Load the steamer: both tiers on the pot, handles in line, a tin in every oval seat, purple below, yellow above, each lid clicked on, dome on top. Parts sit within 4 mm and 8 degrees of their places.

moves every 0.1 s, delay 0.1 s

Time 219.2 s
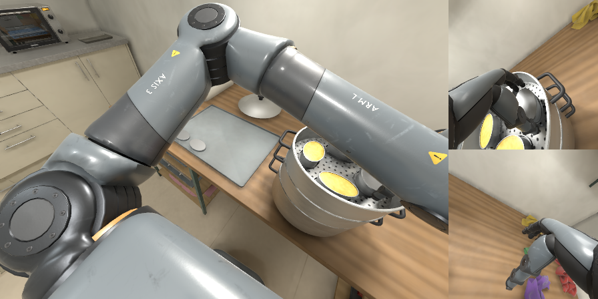C549 R634549257500600500581500558096t517487622i529606623m506607625r482607621e585520160 L583572298503600504443505418088t517506623i528402625m506401625r487459559e491519326

Li500499500r500500506
Lt500499500r500500504
Lr500500503
hold
L500500500
L500499500
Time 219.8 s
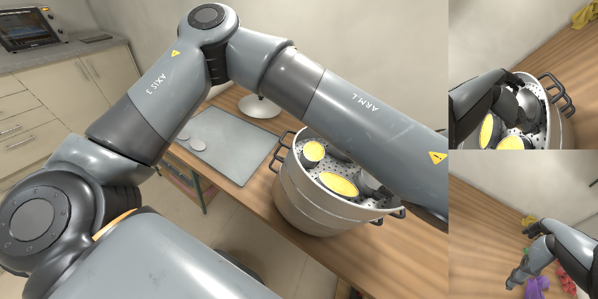C549 R634549257500600500581500558096t517487622i529606623m506607625r482607621e585520160 L583572298503600504443505418088t517505623i528401625m506401624r487459567e491519326

L500494500
L500489500t500496500i500502500m500503500
L500490500t500490500i499508500m500509500
L500493501t500487500i499511500m500512500
L500495501499500501500t500487500i499510499m500512500
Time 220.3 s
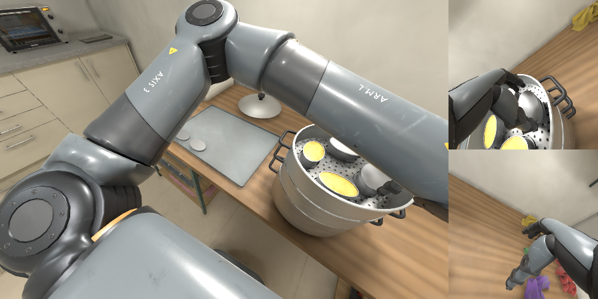C549 R634549257500600500581500558096t517487622i529606623m506607625r482607621e585520161 L583568298503600504443505418076t517499623i528406625m506406624r487459567e490517326

L500496501t500494500i499510500m500512500
L500498501t500494500i500504500m500505500
L500499501499500500500t500495500i499505500m500505500
Lt500498500i500501500m500501500
Lt500495500i500503500m500503500r500500498
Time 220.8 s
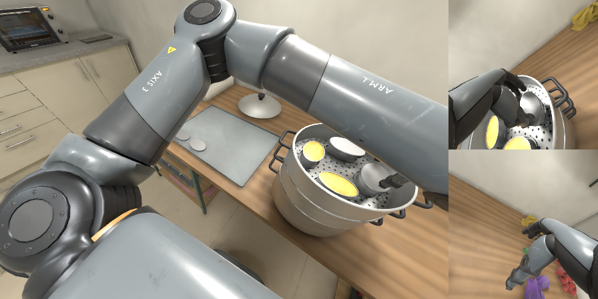C549 R634549257500600500581500558096t517487622i529606623m506607625r482607621e585520160 L583567298502600502443502418052t517487623i527418625m506419625r487459567e490517326

L500501500t500501500i500501500m500501500r500501500
L500503500t500496500i500502500m500502500
L500503500t500501500i500502500m500501500r500500501
L500503500
L499504500500500501500t500501500
L499506500
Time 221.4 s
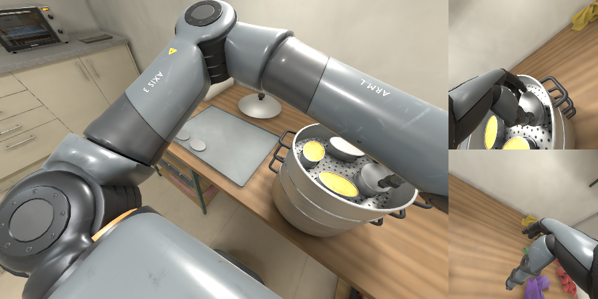C549 R634549257500600500581500558096t517487622i529606623m506607625r482607621e585520160 L583568298502600502443502418049t517486623i527420625m506421625r487460567e490518326

L500508501499500500500
L500509501e500501501
L500511500499500501500m500499500
L500514500
L500516500
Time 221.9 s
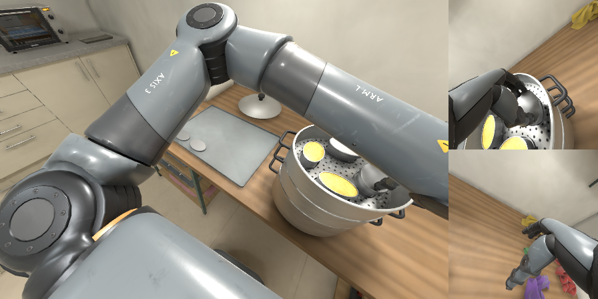C549 R635549257500600500581500558096t517487622i529606623m506607625r482607621e586520161 L584571299501600501443501418049t517486623i527421625m506421624r487460567e491519327

L500516501499500502500
L500517501
Lt501499501
hold
hold
L499507500m500499501
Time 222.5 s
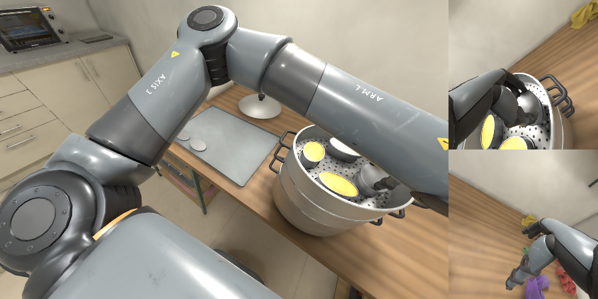C549 R635549257500600500581500558096t517487622i529606623m506607625r482607621e586520161 L584571299501600499443500418049t516486623i527421625m506421624r487460567e491519327

L499496500
L498482502501501501500m500500501
L494470505501503499500t500503500i500497500m500497500
L483474512501506499500t500509500i501492500m500492500
L474485521500509500500t499514500i501486500m500487500e464497517
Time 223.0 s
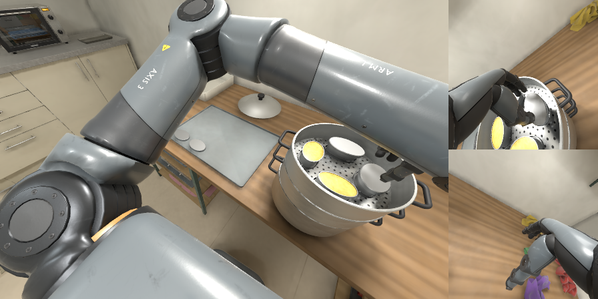C549 R634549257500600500581500558096t517487622i529606623m506607625r482607621e585520161 L580561301500600500440501420054t517488624i527417625m506417625r487460567e485516329

L467495530500512500500t500517500i501484500m500485500e452503521
L462499534500514500500e444509521
L460500534500515501500e440513518
L460500533500515501500e440514512
L461501533500515500500e439513505
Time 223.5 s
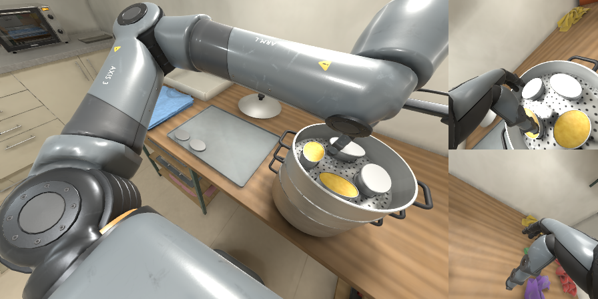C549 R634549257500600500581500558096t517487622i529606623m506607625r482607621e585520160 L560560318501600501421501439086t517505624i528402625m506402625r487460567e455521338

L461502534500515500500e440512499
L460503534500515500500e442511493
L459505533500515500500e446509487
L459509532500515501500e450509484
L460512530500515501500e455506481
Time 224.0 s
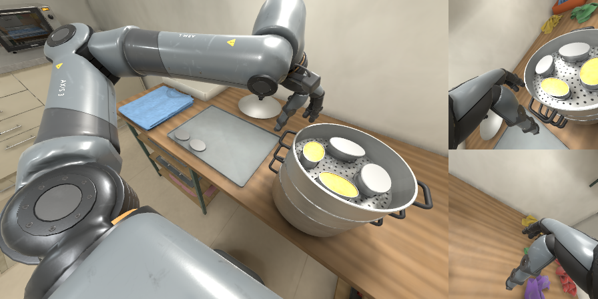C549 R635549257500600500581500558096t517487622i529606623m506607625r482607621e585520160 L540562335501600501408502461087t517505624i528402625m506402625r487460567e429526335

L461516528499515500500
L461520527500514500500
L460522526500514500500
L459522525500514501500
L459522524500514501500
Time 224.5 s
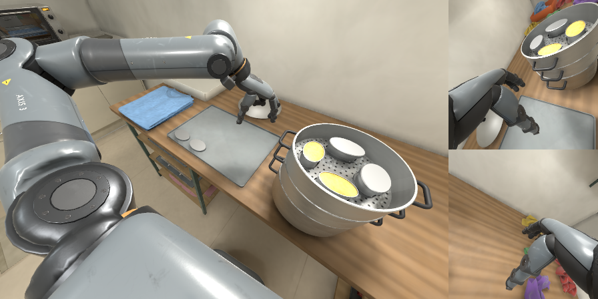C549 R634549257500600500581500558096t517487622i529606623m506607625r482607621e585520160 L518572350502600500401502487087t517505624i528402625m506402625r487460567e408529324

L459523523500514500500
L459522523500514500500
L459522523500514500500
L459523522500514500500
L458523521500514501500
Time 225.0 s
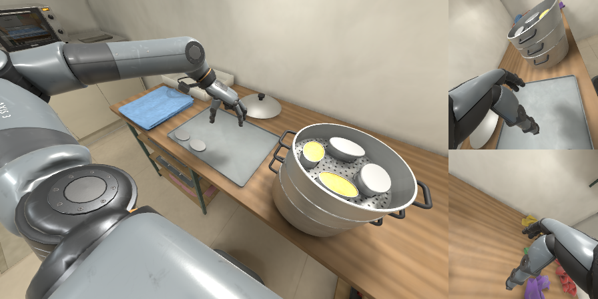C549 R634549257500600500581500558096t517487622i529606623m506607625r482607621e585520160 L493586364503600499401503516087t517505624i528402625m506402625r487460567e400530316

L457523520501514501500
L457522520501514500500
L457523519500514500500
L457523519500514501500
L457523519500514501500e505507508
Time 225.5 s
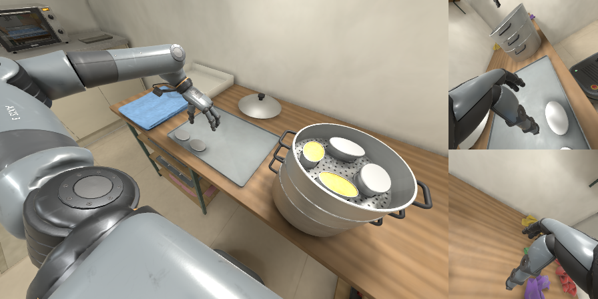C549 R634549257500600500581500558096t517487622i529606623m506607625r482607621e585520160 L470598374503600499409503541087t517505624i528402625m506402625r487460567e399533317

L457522519500513501500
L459521517500513500500
L461521515500512501500
L470516512500510501500
L480511509500507501500
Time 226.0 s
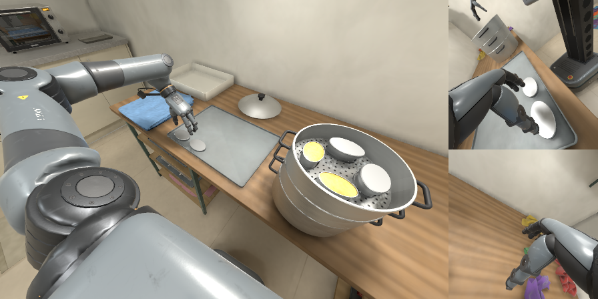C549 R635549257500600500581500558096t517487622i529606623m506607625r482607621e585520160 L448609382503600498421503561087t517505624i528402625m506402625r487460567e403539322

L490505505
L497501501
L500500499501500500500
hold
hold
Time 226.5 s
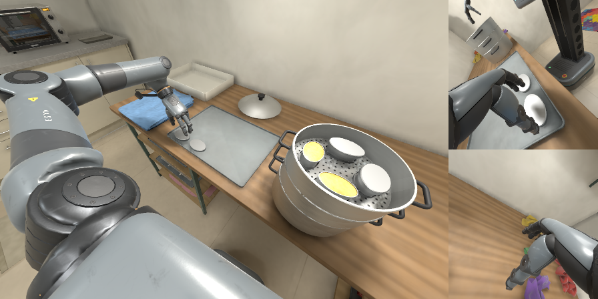C549 R634549257500600500581500558096t517487622i529606623m506607625r482607621e585520160 L446611384502600499422503563087t517505624i528402625m506402625r487460567e403540322

L500507500
L500514500
L500517499
L501517499
L500516500
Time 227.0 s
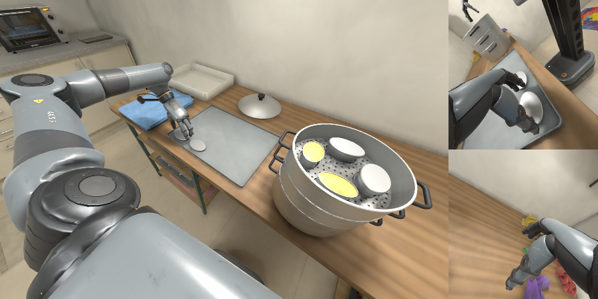C549 R634549257500600500581500558096t517487622i529606623m506607625r482607621e585520160 L446617383502600499422503563087t517505624i528402625m506402625r487460567e404542323

L500513500500500501500
L500508500
hold
hold
Lt500498500i500501500m500501500
Lt500493501i500503501m500503500r500500498
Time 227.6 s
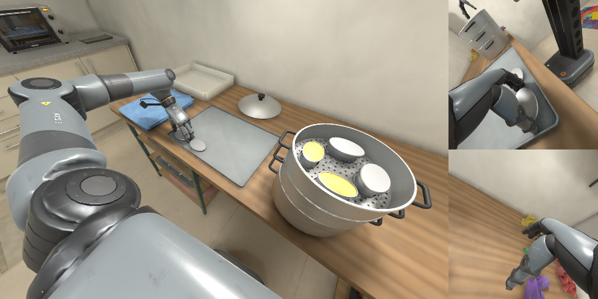C549 R634549257500600500581500558096t517487622i529606623m506607625r482607621e585520161 L446621383502600499422502563087t517505624i528402625m506402625r487460567e405544324

Lt500490502i500504501m500505500r500500497
Li500504501
Lr500500497
Lt500492501r500500497
hold
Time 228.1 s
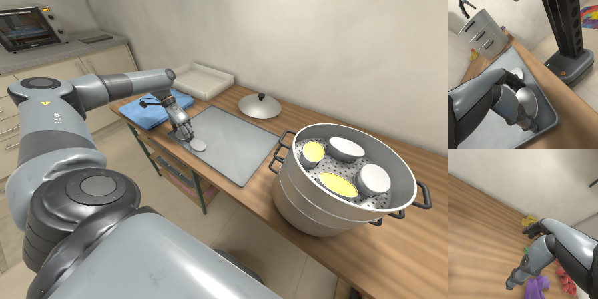C549 R634549257500600500581500558096t517487622i529606623m506607625r482607621e585520161 L445621384501600499422502563081t517502625i528405626m506405625r487460562e404544324

L501500500r500500497
L501492500i500502500m500503500
L503482499500499499500r500500497
L509476499500497499500i500503500r500499497e498487496
L519475497499494500500m500504500
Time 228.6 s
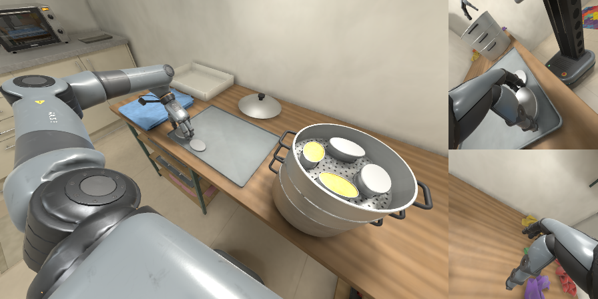C549 R634549257500600499581500558096t517487622i529606623m506607625r482607621e585520160 L447616383502600499422502562080t517501625i528405625m506404625r487460559e404542323

L532476496499489500500
L542478496500486500500r500499499
L546478495500485500500
L547477494500484500500
L547477492500484499500
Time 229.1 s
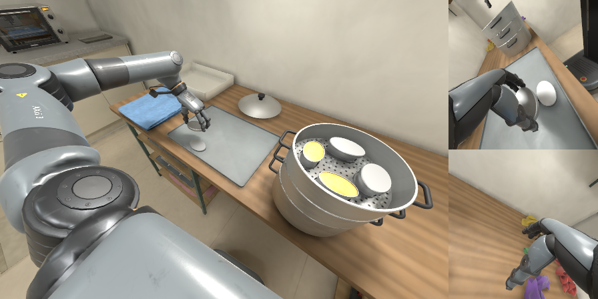C549 R634549257500600500581500558096t517487622i529606623m506607625r482607621e585520160 L469602381501600499408502539080t517501625i528405625m506405625r487458557e403536321

L546477491500484499500
L545477489500483500500
L545477487501483500500
L544477484501483499500
L543477482500483499500e504491501
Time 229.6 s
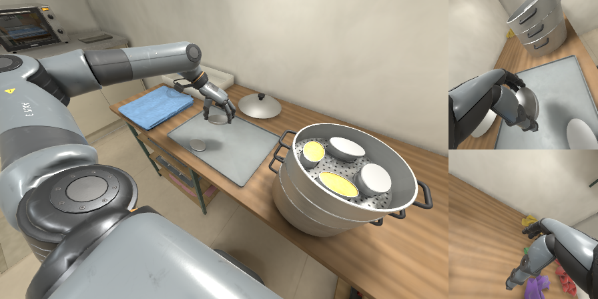C549 R634549257500600499581500558096t517487622i529606623m506607625r482607621e585520160 L494589375502600500400502509080t517501625i528405625m506405625r487458557e404533321

L542476481500483499500
L541476479500483500500
L541477476500483500500
L539476475500483499500
L538476473500483499500
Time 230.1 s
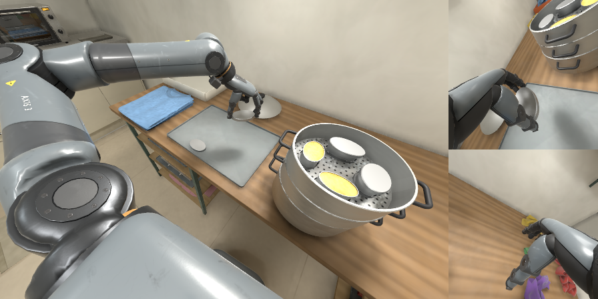C549 R634549257500600499581500558096t517487622i529606623m506607625r482607621e585520160 L517576363502600500403502477080t517501625i528405625m506405625r487458557e409530325

L537477471500483500500
L536478470500483500500
L535478469500482499500e529491515
L534480467500482499500
L533482464500483500500
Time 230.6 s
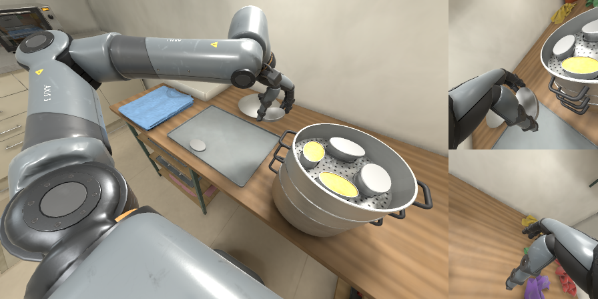C549 R634549257500600500581500558096t517487622i529606623m506607625r482607621e585520160 L536564346502600501415502447080t517501625i528405625m506405625r487458557e423526333

L531488460500483500500
L530493458500483500500
L528497458500483500500e550484505
L525498461500485500500e549485501
L519499469500488500500e540489498
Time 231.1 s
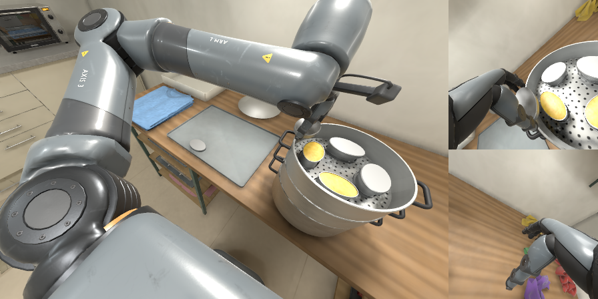C549 R634549257500600499582500558096t517487622i529606623m506607625r482607621e585520160 L551560326501600502434502425080t517501625i528405625m506405625r487458557e444521337

L512500479500492500500
L506500490
L501500497500499499500
L499500500
hold
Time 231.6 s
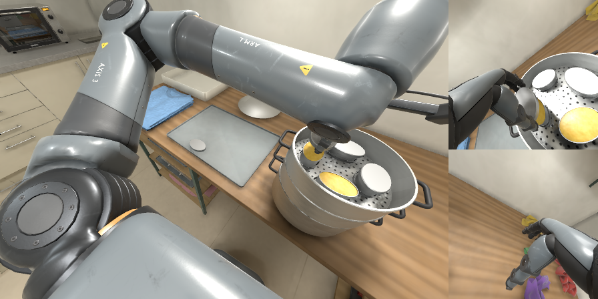C549 R635549257500600500581500558096t517487622i529606623m506607625r482607621e585520160 L556560318501600502442502419080t517501625i528405625m506405625r487458557e457517337

L500501500
L500509500
L498518499499501501500
L498523499
L499522500
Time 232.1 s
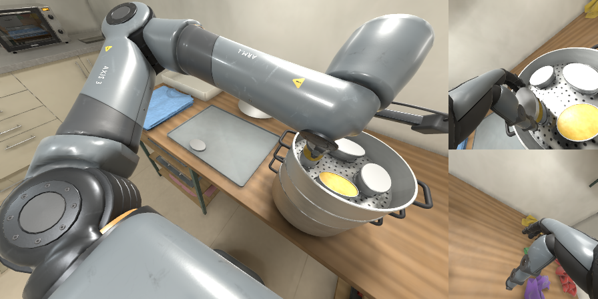C549 R634549257500600500581500558096t517487622i529606623m506607625r482607621e585520160 L555567318500600501441501419080t517501625i528405625m506405625r487458557e457520338

L499517499
L500511499t501496500m500503500r500499500
L500506500t500499500i500501500m500501500r500499500
Lt500501500i500499500m500499500r500501500
Li500498500m500498500r500501500
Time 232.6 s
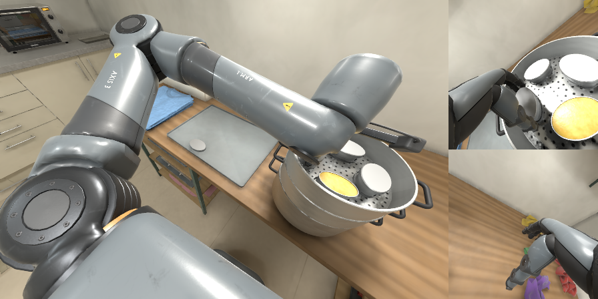C549 R634549257500600500581500558096t517487622i529606623m506607625r482607621e585520160 L555572318501600501441501419081t517502624i528405625m506404625r486457557e457523339

Lt500501500i500498500m500498500
Lt500502500i500497500m500497500
hold
Lt500502500i500498500m500496500r500500502
Lt500502500i500498500r500501505
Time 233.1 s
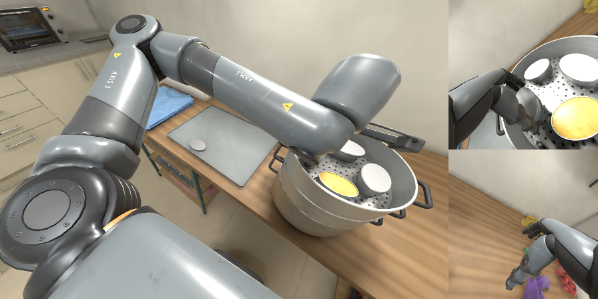C549 R634549257500600500581500558096t517487622i529606623m506607625r482607621e585520160 L555572318501600501441501419088t517505624i528401625m506401625r487458557e457523339

Lt500502499i500498500m500497500r500500506
Lt500503499r500501506
Lr500501505
Lr500501504
hold
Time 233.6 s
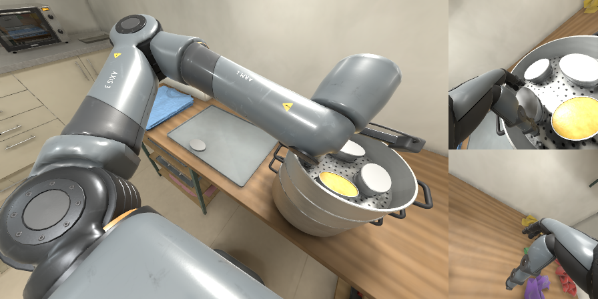C549 R634549257500600500581500558096t517487622i529606623m506607625r482607621e585520160 L555572318501600501441501419093t516508623i529399625m506398625r487460565e457523339

hold
L500494500
L500489500t500496501i500501500m500502500
L500489500t500490501i499507500m500508500
L500493501t500487501i499510500m500512500
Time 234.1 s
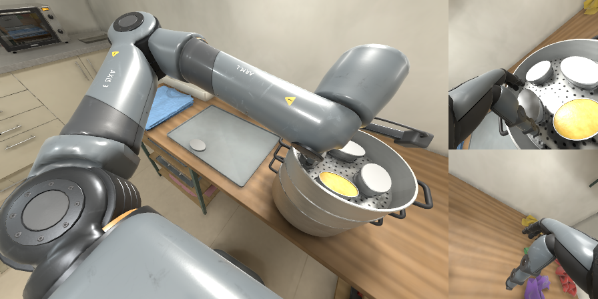C549 R634549257500600500581500558096t517487622i529606623m506607625r482607621e585520160 L555569318501600501441501419091t517507624i528400625m506399625r487460566e457522338

L501495501t500489500i499509499m500512500
L501496501t500492499i499509499m500512500
L501497501t500492500i499510500m500512500
L501499501t500500499i500501500m500501500
Lt500495500i500503500m500502500r500500499
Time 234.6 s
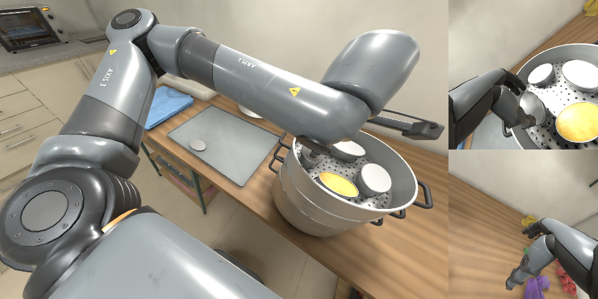C549 R634549257500600500581500558096t517487622i529606623m506607625r482607621e585520160 L556567319501600501441501419057t517491624i527416625m506417625r487460566e457521338

L500501500t500498500i500504500m500503500r500500501
L499502500t500496500i500505500
L499503500t500501500i500501500m500501500r500500501
L500503500t500495500i500501500m500502500r500500499
L500503500t500499500i500502500m500501500r500500499
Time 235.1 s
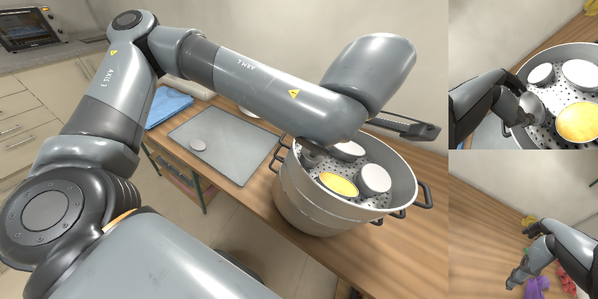C549 R634549257500600500581500558096t517487622i529606623m506607625r482607621e585520160 L556568319501600501441501419053t517488624i527418625m506419625r487460567e457522338

L500504500t500498500i500502500e500499500
L500505500t500494499i500504499m500503499r500500499e500499500
L500507500499500501500t500499500i500501500m500499500r500500501e501500500
L500509500t500501500m500499500r500500501e501503501
L500511501499500501500i500499500
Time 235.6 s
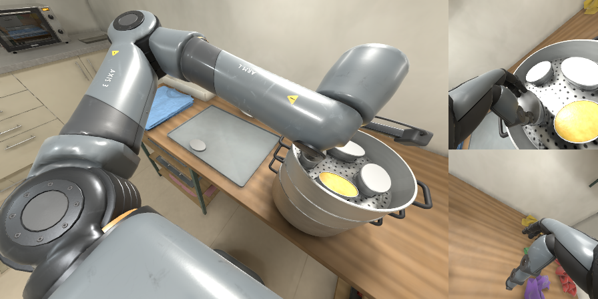C549 R634549257500600500581500558096t517487622i529606623m506607625r482607621e585520161 L556570319500600500441500419046t517484623i526422624m506422624r487460566e457522338

L500515501i500498500
L500516501t500503500
L499517500498500502500m500497501
Lt501503501i500497501
Li500497501m500496501
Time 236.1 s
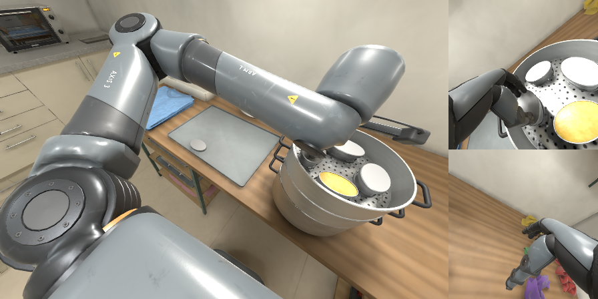C549 R635549257500600500581500558096t517487622i529606623m506607625r482607621e586520161 L556571319501600499441500419046t516485623i526422624m506422624r487460567e458523339

Li500496501
Lt501504501
L500516501t501505501
L500507501m500496502
L500497501500500502500t501506501
L499484503500501501500i500496500
L497472505500503500500t500503500i500496500m500496500
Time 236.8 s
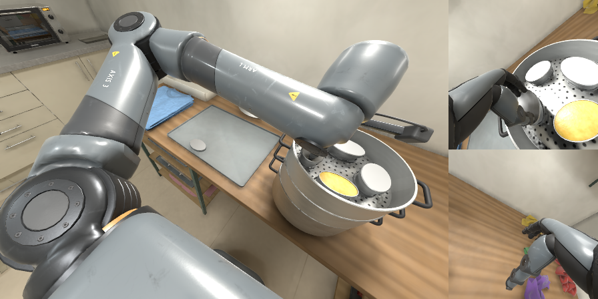C549 R634549257500600500581500558096t517487622i529606623m506607625r482607621e585520160 L556569319499600499441498420053t517489624i527419625m506418626r487460567e457521338

L492475510501507500500t500506499i501493500m500493499
L488485516501511500500t500511499i501489500m500489499
L485494523500515500500t500515499i501486499m500485499
L483499527500517500500t500513500i501488500m500488500e461508499
L482502527500518500500e462509497
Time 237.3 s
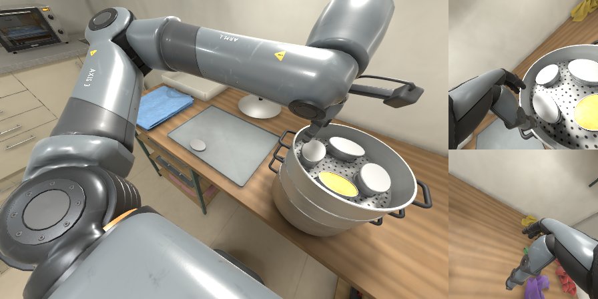C549 R634549257500600500581500558096t517487622i529606623m506607625r482607621e585520160 L550560327499600500426499433081t517502624i528405625m506404625r487460567e442522338

L481503526500518500500t500503500i500497500m500497500e465509495
L481505525500518499500e467509493
L479509524500517499500
L475516523500517500500
L472522522500518500500
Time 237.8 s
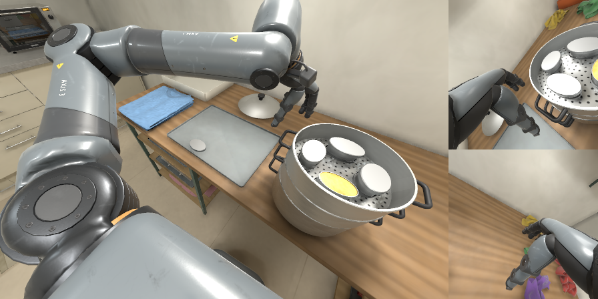C549 R635549257500600500581500558096t517487622i529606623m506607625r482607621e585520161 L540563340500600500409500458091t517507624i528400625m506399625r487460567e427526335

L469526521500518500500
L466527520500518500500
L464527518500518500500
L462528517500519500500
L461528517500519500500
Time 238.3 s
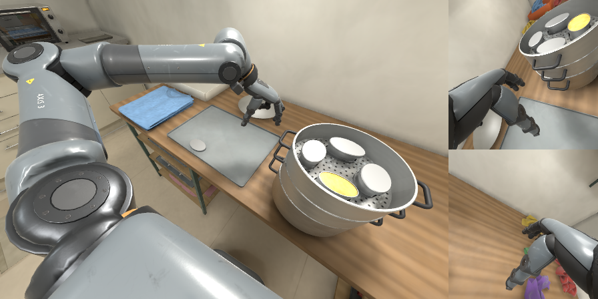C549 R634549257500600500581500558096t517487622i529606623m506607625r482607621e585520160 L521578352501600500400501494091t517507624i528400625m506399625r487460567e409532326

L459527516499518500500
L458526515500518500500
L457526514500518500500
L456526513500517500500
L456526512500517500500e494500494
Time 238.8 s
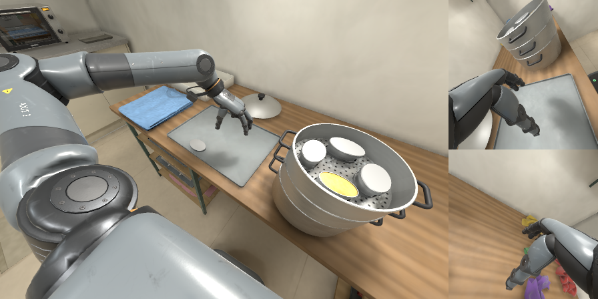C549 R634549257500600500581500558096t517487622i529606623m506607625r482607621e585520160 L500591359502600500403502525091t517507624i528400625m506399625r487460567e403533321

L455525511500517501500
L455524510500516501500
L456524510500515500500
L459522509500515500500
L468517507500512501500
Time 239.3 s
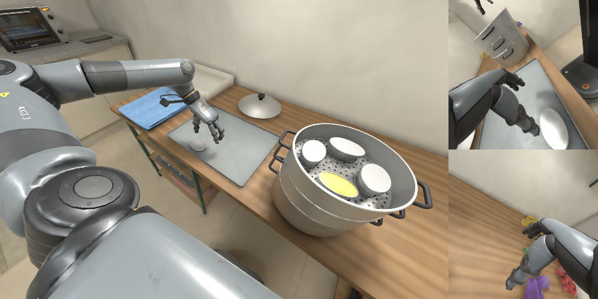C549 R634549257500600500581500558096t517487622i529606623m506607625r482607621e585520160 L474606366502600499416502555091t517507624i528400625m506399625r487460567e400535318

L478511504500508501500
L489506502
hold
hold
hold
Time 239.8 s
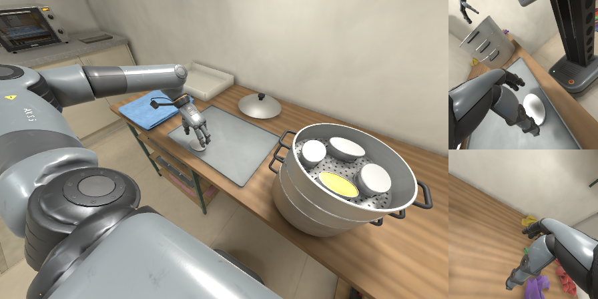C549 R634549257500600500581500558096t517487622i529606623m506607625r482607621e585520160 L465611367502600499422502563091t517507624i528400625m506399625r487460567e400536318

L500507500
L500515500
L500518500
L501517501
L500516500500500500500
